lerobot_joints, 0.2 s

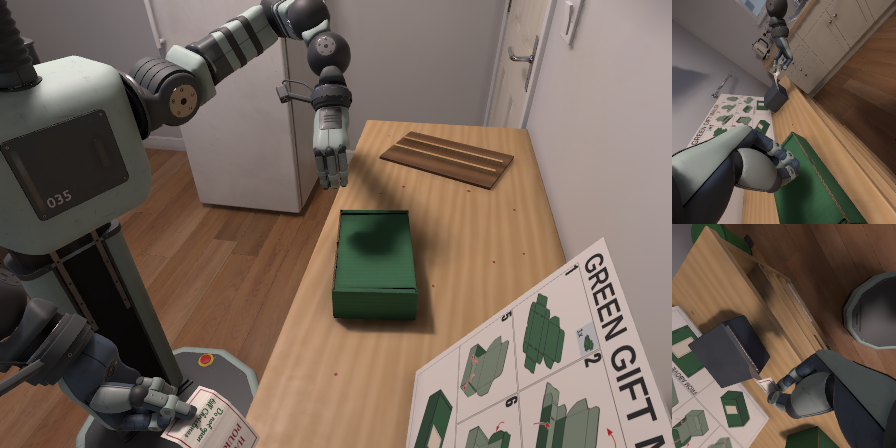R joints 117 52 70 127 50 16 134, 525 -130 1011, 86 48 -16, -16 -5 -99, 0, tips 12 33 104, 14 42 105, 5 38 55, -8 35 49. L joints 171 75 28 126 51 -24 -88, 405 259 1032, 8 -2 -100, -57 82 -7, 0, tips 12 -36 104, 19 -42 105, 4 -41 105, -10 -43 102. Torso joints 704. Base. Camera 782 -212 1399, -49 63 -60, 80 59 -4
{"right_j1.pos": 117.0, "right_j2.pos": 52.3, "right_j3.pos": 70.3, "right_j4.pos": 126.6, "right_j5.pos": 49.6, "right_j6.pos": 15.8, "right_j7.pos": 134.2, "right_grip.pos": 0, "right_thumb_x.pos": 12.5, "right_thumb_y.pos": 32.9, "right_thumb_z.pos": 104.2, "right_index_x.pos": 14.2, "right_index_y.pos": 41.8, "right_index_z.pos": 104.9, "right_middle_x.pos": 5.3, "right_middle_y.pos": 37.7, "right_middle_z.pos": 54.8, "right_ring_x.pos": -8.1, "right_ring_y.pos": 34.9, "right_ring_z.pos": 48.9, "left_j1.pos": 170.6, "left_j2.pos": 75.1, "left_j3.pos": 27.6, "left_j4.pos": 126.4, "left_j5.pos": 50.9, "left_j6.pos": -23.7, "left_j7.pos": -87.6, "left_grip.pos": 0, "left_thumb_x.pos": 11.8, "left_thumb_y.pos": -35.8, "left_thumb_z.pos": 103.7, "left_index_x.pos": 19.0, "left_index_y.pos": -42.0, "left_index_z.pos": 105.3, "left_middle_x.pos": 3.7, "left_middle_y.pos": -40.8, "left_middle_z.pos": 105.4, "left_ring_x.pos": -10.5, "left_ring_y.pos": -42.6, "left_ring_z.pos": 102.5, "t1.pos": 703.8, "forward.pos": 0.0, "left.pos": 0.0, "turn_left.pos": 0.0}

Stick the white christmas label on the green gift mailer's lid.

{"right_j1.pos": 117.0, "right_j2.pos": 43.1, "right_j3.pos": 71.6, "right_j4.pos": 124.6, "right_j5.pos": 50.8, "right_j6.pos": 16.9, "right_j7.pos": 141.1, "right_grip.pos": 0, "right_thumb_x.pos": 13.6, "right_thumb_y.pos": 38.7, "right_thumb_z.pos": 102.5, "right_index_x.pos": 15.1, "right_index_y.pos": 35.0, "right_index_z.pos": 102.1, "right_middle_x.pos": 5.3, "right_middle_y.pos": 37.7, "right_middle_z.pos": 54.7, "right_ring_x.pos": -8.0, "right_ring_y.pos": 34.9, "right_ring_z.pos": 48.8, "left_j1.pos": 170.9, "left_j2.pos": 75.3, "left_j3.pos": 27.6, "left_j4.pos": 126.5, "left_j5.pos": 51.1, "left_j6.pos": -23.7, "left_j7.pos": -87.6, "left_grip.pos": 0, "left_thumb_x.pos": 12.2, "left_thumb_y.pos": -37.3, "left_thumb_z.pos": 102.5, "left_index_x.pos": 18.6, "left_index_y.pos": -40.3, "left_index_z.pos": 105.1, "left_middle_x.pos": 3.7, "left_middle_y.pos": -40.0, "left_middle_z.pos": 105.0, "left_ring_x.pos": -10.5, "left_ring_y.pos": -42.9, "left_ring_z.pos": 102.5, "t1.pos": 703.6, "forward.pos": 0.0, "left.pos": -0.1, "turn_left.pos": 0.0}
